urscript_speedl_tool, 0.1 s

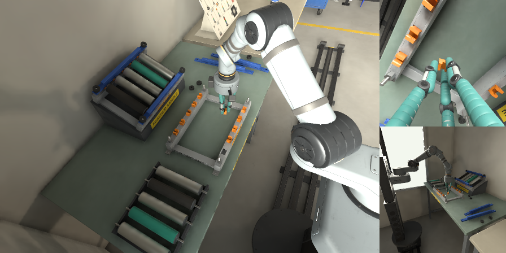R 92 735 636, 0 100 1, -63 0 -77, 19. Base. Camera 799, -8 80 60, 100 10 0

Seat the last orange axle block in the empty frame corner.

speedl(in_tool([0.093, 0.195, -0.057, 0.01, -0.01, -1.18]), a=5)
rq_move(231)
set_base([0.000, 0.000, 0.00])
